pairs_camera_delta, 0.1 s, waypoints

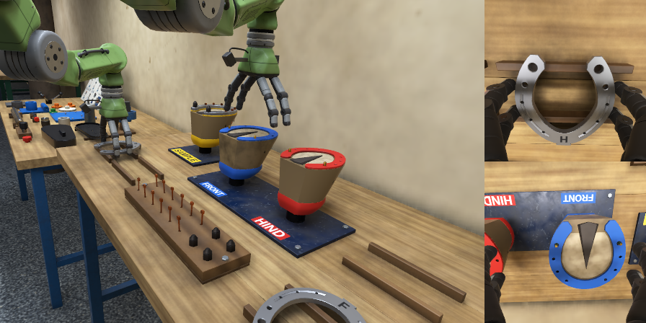R 28 -106 777, -7 94 34, -59 -31 74, 126, tips 19 -87 139, 18 86 139, -18 86 139, -18 -86 139. L -387 -47 1038, -5 94 33, -59 -30 75, 117, tips 19 65 147, 18 -68 147, -18 -65 147, -18 64 147. Base. Camera 346, 6 -94 -33

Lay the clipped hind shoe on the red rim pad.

R: position x=+9 y=+43 z=-91 rotation rx=-0.3 ry=-0.3 rz=-0.6 grip=-1 thumb thumb_x=+0 thumb_y=+0 thumb_z=+0 index index_x=+0 index_y=+0 index_z=+0 middle middle_x=+0 middle_y=+0 middle_z=+0 ring ring_x=+0 ring_y=+0 ring_z=+0 | L: position x=+1 y=+0 z=+0 rotation rx=+0.3 ry=-0.3 rz=+0.1 grip=-20 thumb thumb_x=+0 thumb_y=-15 thumb_z=+3 index index_x=+0 index_y=+24 index_z=+4 middle middle_x=+0 middle_y=+24 middle_z=+3 ring ring_x=+0 ring_y=-24 ring_z=+3 | base forward=-1 left=+0 turn_left=+0.0
